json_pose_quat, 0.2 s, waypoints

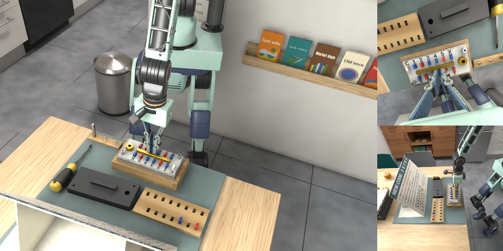R 424 -53 87, 0 -1 -100, -34 -94 1, 6. Base. Camera 1155 -16 864, -73 6 -68, 0 100 9
{"arm": {"position": [0.424, -0.053, 0.087], "rotation": [0.003, 0.985, -0.175, 0.000], "gripper": 0.006}, "base": [0.000, 0.000, 0.000]}

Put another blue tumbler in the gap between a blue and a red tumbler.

{"arm": {"position": [0.424, -0.053, 0.086], "gripper": 0.021}}
